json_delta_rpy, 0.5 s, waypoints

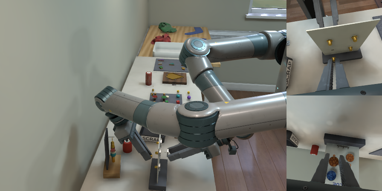R 535 180 85, 87 0 -50, 0 100 0, 28. L 625 180 69, -51 0 -86, 1 100 0, 8. Base. Camera 557 960 722, 9 -88 -46, -99 -11 1

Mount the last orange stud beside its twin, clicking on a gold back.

{"right": {"position": {"x": 11.2, "y": 0.5, "z": -22.3}, "grip": 0.00}, "left": {"position": {"x": -7.6, "y": -0.5, "z": 0.5}, "grip": 0.00}, "base": {"forward": 0.0, "left": 0.1, "turn_left": 0.0}}
